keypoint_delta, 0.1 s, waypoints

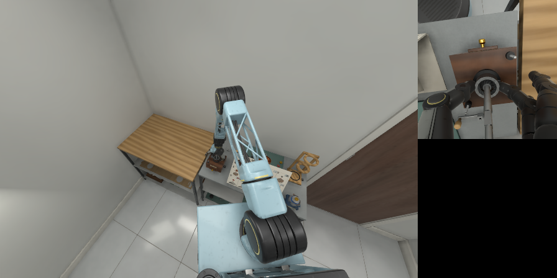R 71 1078 683, -2 100 2, -83 -3 56, 45, tips 0 -36 175, 30 95 176, 0 33 178, -30 97 176. Base. Camera 1187, 0 77 64, 100 0 0

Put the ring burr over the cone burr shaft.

R500500500503501497496501504t500497500i500500500m500502500r500500500 B500500500
